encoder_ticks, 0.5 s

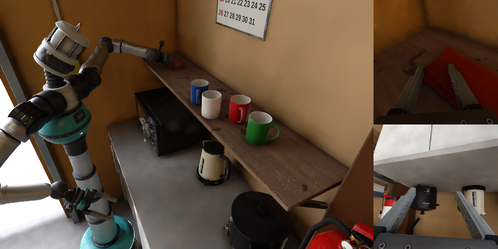R joints -38 56 -13 128 -5 -25 46, 306 -203 182, 74 29 -61, -36 93 0, 80. L joints 39 115 -50 103 42 -78 -84, 237 713 523, 3 90 -44, 100 -4 -1, 49. Torso joints 537. Camera 790 -709 1055, -23 79 -57, 96 29 0
1617,2682,1900,3505,1992,1761,2568,80,2495,3351,1484,3217,2523,1162,1092,49,537

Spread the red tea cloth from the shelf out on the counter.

1616,2682,1900,3505,1992,1761,2568,80,2494,3350,1478,3219,2520,1165,1099,49,537
